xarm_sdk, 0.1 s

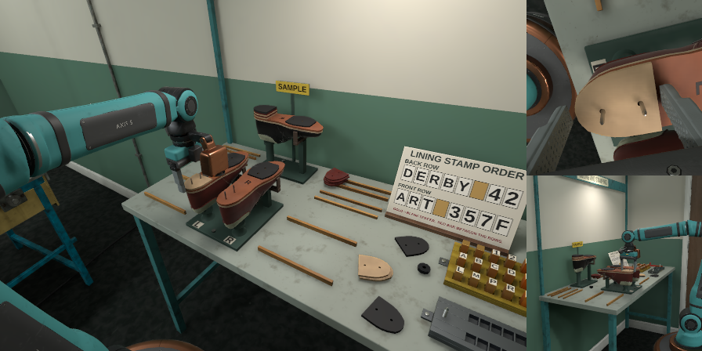R 478 -19 160, 1 0 -100, 97 -26 1, 83. Camera -123 -499 611, 78 34 -52, 36 -93 -7
arm.set_servo_cartesian([478.2, -19.1, 160.3, 179.5, -0.2, 75.1])
arm.set_gripper_position(638)

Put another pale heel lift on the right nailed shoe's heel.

arm.set_servo_cartesian([478.4, -20.3, 183.3, 179.6, -0.2, 75.6])
